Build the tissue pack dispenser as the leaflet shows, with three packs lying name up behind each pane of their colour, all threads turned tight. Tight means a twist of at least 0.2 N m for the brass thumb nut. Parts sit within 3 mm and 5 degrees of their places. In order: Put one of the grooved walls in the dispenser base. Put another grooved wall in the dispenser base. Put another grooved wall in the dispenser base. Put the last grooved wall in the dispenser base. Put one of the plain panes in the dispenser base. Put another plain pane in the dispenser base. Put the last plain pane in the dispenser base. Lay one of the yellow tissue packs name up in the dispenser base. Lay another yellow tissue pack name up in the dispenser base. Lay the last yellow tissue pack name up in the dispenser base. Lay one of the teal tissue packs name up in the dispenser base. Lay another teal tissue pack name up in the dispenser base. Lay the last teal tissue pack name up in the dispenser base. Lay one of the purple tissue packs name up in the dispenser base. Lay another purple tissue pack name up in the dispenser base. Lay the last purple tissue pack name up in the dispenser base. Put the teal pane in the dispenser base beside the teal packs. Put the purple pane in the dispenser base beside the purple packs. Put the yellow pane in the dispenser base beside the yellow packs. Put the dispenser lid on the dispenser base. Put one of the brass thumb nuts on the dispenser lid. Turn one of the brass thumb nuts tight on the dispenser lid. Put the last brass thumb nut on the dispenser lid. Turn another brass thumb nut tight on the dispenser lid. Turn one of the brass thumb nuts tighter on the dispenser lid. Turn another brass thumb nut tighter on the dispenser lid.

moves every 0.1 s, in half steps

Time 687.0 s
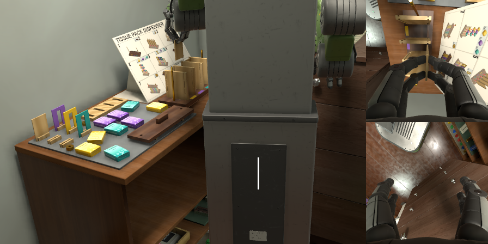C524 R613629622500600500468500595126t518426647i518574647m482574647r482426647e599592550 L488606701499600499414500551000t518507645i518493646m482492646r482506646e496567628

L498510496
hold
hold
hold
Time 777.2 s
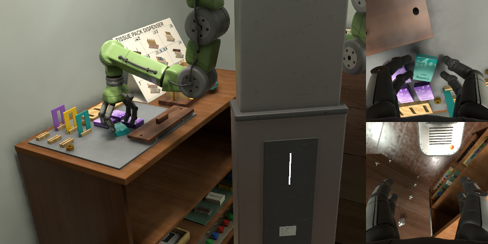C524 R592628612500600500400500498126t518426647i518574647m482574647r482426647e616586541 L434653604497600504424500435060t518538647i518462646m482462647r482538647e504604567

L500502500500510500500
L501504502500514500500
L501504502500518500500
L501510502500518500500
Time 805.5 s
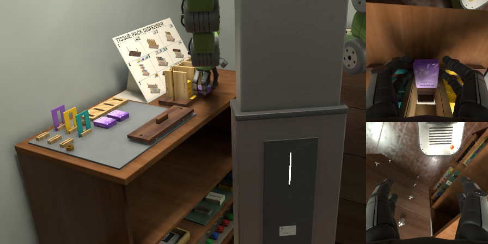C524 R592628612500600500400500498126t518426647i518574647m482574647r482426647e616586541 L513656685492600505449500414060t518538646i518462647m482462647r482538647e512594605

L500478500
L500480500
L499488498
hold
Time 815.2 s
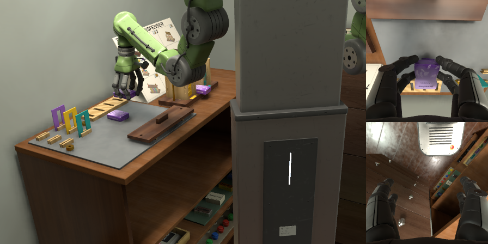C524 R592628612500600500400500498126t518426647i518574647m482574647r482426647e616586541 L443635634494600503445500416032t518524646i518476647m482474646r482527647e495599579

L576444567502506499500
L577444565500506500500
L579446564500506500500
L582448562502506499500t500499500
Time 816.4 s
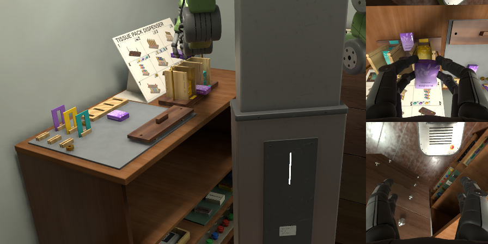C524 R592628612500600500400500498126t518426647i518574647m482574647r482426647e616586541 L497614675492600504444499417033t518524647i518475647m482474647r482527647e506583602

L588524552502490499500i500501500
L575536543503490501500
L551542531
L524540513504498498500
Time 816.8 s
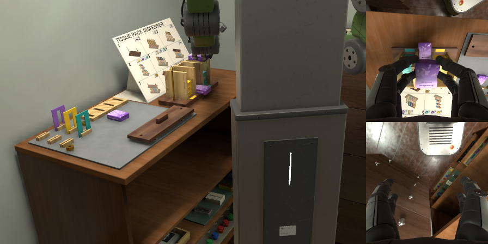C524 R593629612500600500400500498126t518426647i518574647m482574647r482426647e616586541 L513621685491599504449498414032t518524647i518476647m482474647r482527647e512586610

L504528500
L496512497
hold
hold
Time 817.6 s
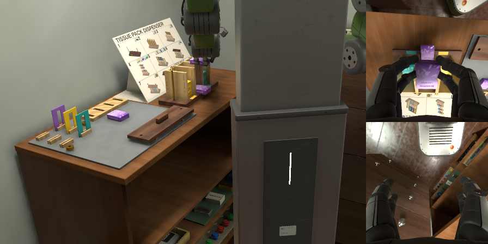C524 R592629612500600500400500498126t518426647i518574647m482574647r482426647e616586541 L514625685492600505449500414032t518524647i518476647m482474647r482527647e512588610

L499508498500496500500
L500520500500494500500
L500538500
L500554500
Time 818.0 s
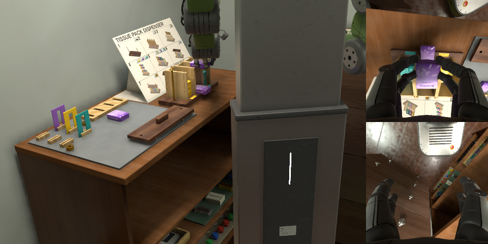C524 R592628612500600500400500498126t518426647i518574647m482574647r482426647e616586541 L514630686492600504452500412032t518524647i518476647m482474647r482527647e512589609

L499566498
L499570498
L498566496
L499554498
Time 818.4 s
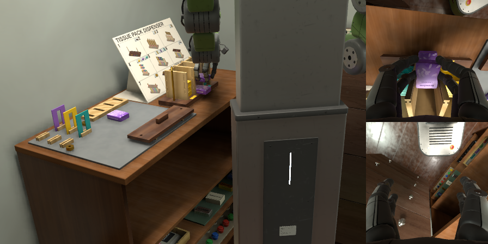C524 R592628612500600500400500498126t518426647i518574647m482574647r482426647e616586541 L514644686492600504452499412032t518524647i518476647m482474647r482527647e512592607

L499540498
L499524498
L499512498
L499502498
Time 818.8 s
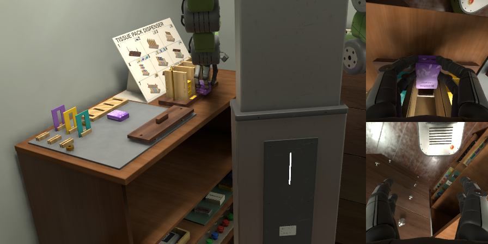C524 R592628612500600500400500498126t518426647i518574647m482574647r482426647e616586541 L513650686492600504452500412032t518524647i518476647m482474647r482527647e512593606

hold
hold
hold
hold
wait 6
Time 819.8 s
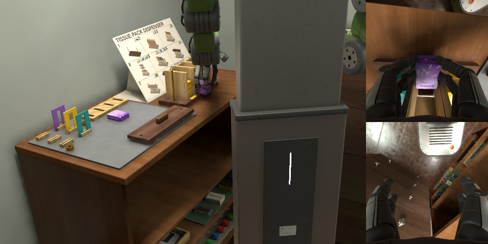C524 R592628612500600500400500498126t518426647i518574647m482574647r482426647e616586541 L513650686492600505452500412032t518524647i518476647m482474647r482527647e512593606

Lt500504500i500496500m500498500r500501500
Lt500510500i500490500m500492500r500507500
Lt500513500i500487500m500489500r500510500
Lm500490500r500510500
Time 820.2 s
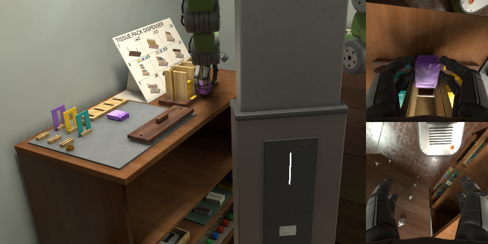C524 R592628612500600500400500498126t518426647i518574647m482574647r482426647e616586541 L513650686492600505452500412049t518533647i518468647m482468647r482532647e512593606

Li500494500m500494500r500506500
hold
hold
L499496498
L499484498
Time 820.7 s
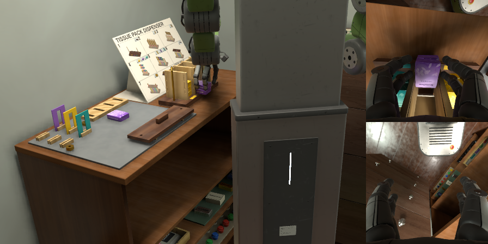C524 R592628612500600500400500498126t518426647i518574647m482574647r482426647e616586541 L513650686492600505452500412059t518538647i518463647m482462647r482538647e512593606

L499470494
L498460479500508500500
L496458460500520500500
L489468432499534498500
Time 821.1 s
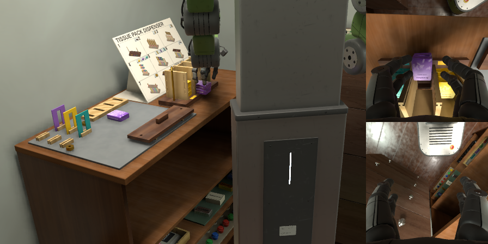C524 R592629612500600500400500498126t518426647i518574647m482574647r482426647e616586541 L513643682492600506446500416059t518538647i518462647m482462647r482538647e512595603

L479480412497544499500
L462492405497548499500
L447498410498548501500
L429506424497544499500
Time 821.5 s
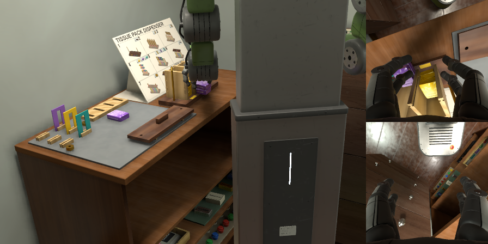C524 R592628612500600500400500498126t518426647i518574647m482574647r482426647e616586541 L504640662495600508420501441059t518538647i518462647m482462647r482538647e509600585

L415510437497540499500
L404512454498532501500
L397512464498524501500
L394514470498516501500
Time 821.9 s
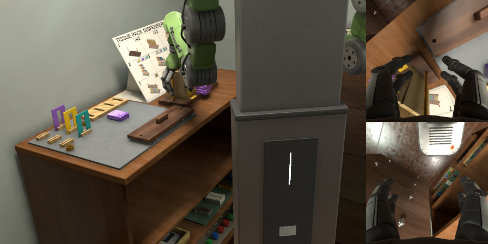C524 R592628612500600500400500498126t518426647i518574647m482574647r482426647e616586541 L484643652498600507409501459059t518538647i518462647m482462647r482538647e505601577

L395514477498510501500
L394516479498500501500
L392516480499490503500
L395518478499478503500
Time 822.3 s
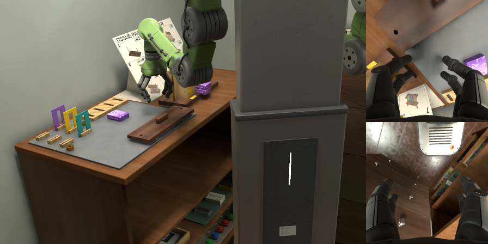C524 R592628612500600500400500498126t518426647i518574647m482574647r482426647e616586541 L462646648498600507410501457059t518538647i518462647m482462647r482538647e501601578

L398516475498466501500
L403518472498454501500
L411518468498446501500
L419518467498448501500
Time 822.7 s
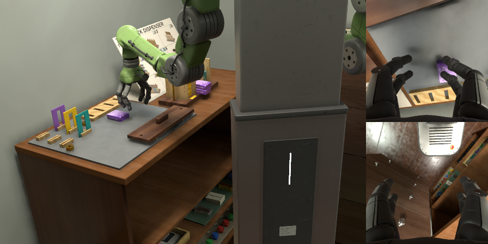C524 R592628612500600500400500498126t518426647i518574647m482574647r482426647e616586541 L442650642497600505429501430059t518538647i518462647m482462647r482538647e494600581

L426518468498454501500
L445514476498470501500
L466508486
L484502495499496503500
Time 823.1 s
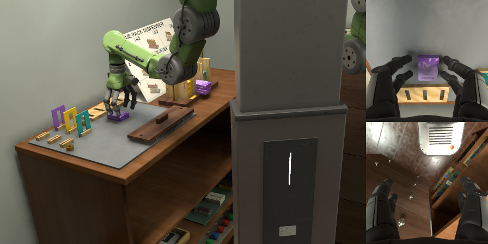C524 R592628612500600500400500498126t518426647i518574647m482574647r482426647e616586541 L432653638497600503442501419059t518538647i518462647m482462647r482538647e489599583

L496500497
hold
hold
L503510496
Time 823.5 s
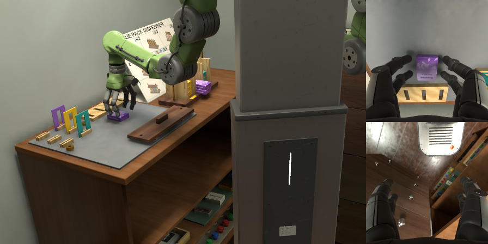C524 R592628612500600500400500498126t518426647i518574647m482574647r482426647e616586541 L431653638496600503443500418059t518538647i518462647m482462647r482538647e489599583

L503524496
L503530496
L502526499
L502516499
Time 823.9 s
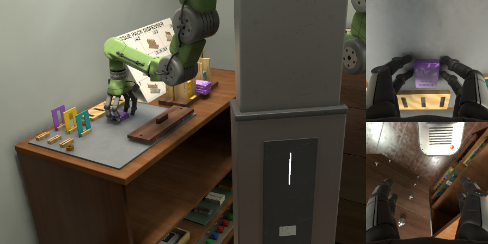C524 R592628612500600500400500498126t518426647i518574647m482574647r482426647e616586541 L431659637496600502443500418059t518538647i518462647m482462647r482538647e490600582

hold
hold
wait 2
Lt500497500i500503500m500503500r500497500
Lt500492500i500508500m500508500r500491500
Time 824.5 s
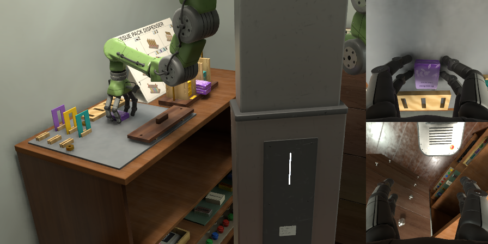C524 R592628612500600500400500498126t518426647i518574647m482574647r482426647e616586541 L431659637496600503443500418057t518536647i518464647m482463647r482537647e490600582

Lt500498500i500503500m500503500r500497500
Lt500496499i500506499m500506499r500494499
Lt500496500i500504500m500504500
Li500505500m500505500r500495500
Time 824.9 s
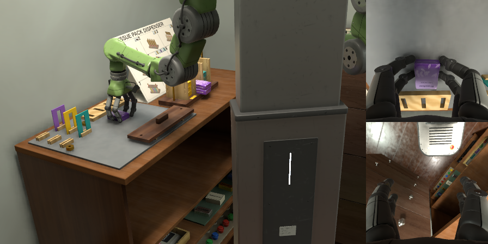C524 R592628612500600500400500498126t518426647i518574647m482574647r482426647e616586541 L431659637496600503443500418044t518530646i518470646m482469647r482531646e490600582

Lt500499500i500500501m500501500r500499500
Lt500497499i500506499m500506499r500493499
L499496498t500497499m500507499
L501484497
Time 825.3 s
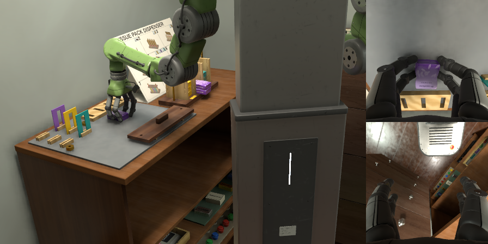C524 R592628612500600500400500498126t518426647i518574647m482574647r482426647e616586541 L431659637496600503443500418038t518528646i518474646m482472646r482528646e490600582

L504468500t500497500i500504499r500495499
L521446510500502500500m500504499r500495499
L539428521501504502500t500498500i500503500m500504499
L558422531i500501500
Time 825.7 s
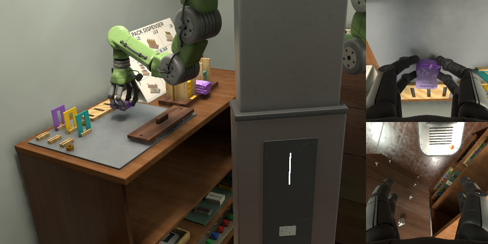C524 R592628612500600500400500498126t518426647i518574647m482574647r482426647e616586541 L437647640495600503441500419032t518525646i518477646m482474646r482526646e491599582

L570422537500504500500m500503500r500497500
L576426540502504499500m500502500
L579428541502504499500i500499500r500498500
L579428541t500501501
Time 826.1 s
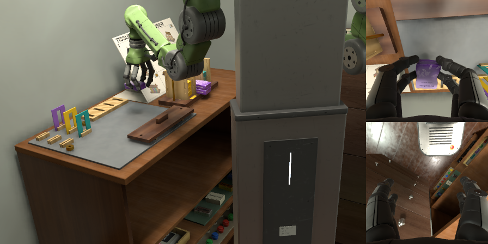C524 R592628612500600500400500498126t518426647i518574647m482574647r482426647e616586541 L452632649494600505439500420032t518524646i518476646m482474646r482526647e494597585

L579428541500502500500m500501500
L580432543i500500501
L582434544
L585442545500498500500
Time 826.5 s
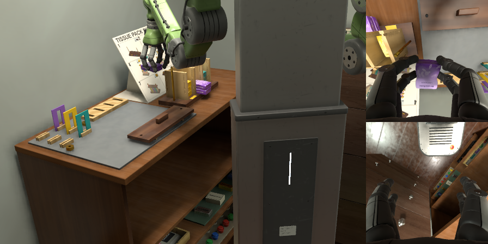C524 R592628612500600500400500498126t518426647i518574647m482574647r482426647e616586541 L469618658494600504439500421034t518525647i518475647m482474647r482526647e497590590

L588454548t500499500
L592468550503496501500
L596482553503494501500m500502500
L596496553502492499500
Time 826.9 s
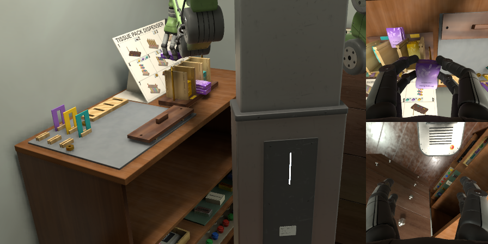C524 R592628612500600500400500498126t518426647i518574647m482574647r482426647e616586541 L486613668492600505442499419033t518525647i518476647m482474647r482526647e503582596

L595506556502492499500r500497500
L594516554502492499500
L590524551502490499500i500501500
L578534544502492499500
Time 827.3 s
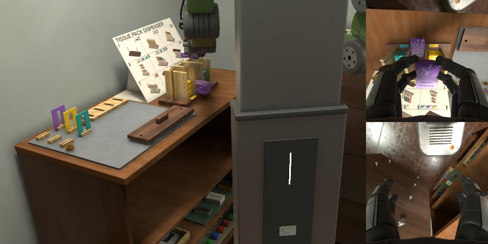C524 R592628612500600500400500498126t518426647i518574647m482574647r482426647e616586541 L507617681492600504448499415033t518525647i518476647m482473647r482526647e509584607

L563542536502494499500m500503499
L537540520
L512532505
L499520498
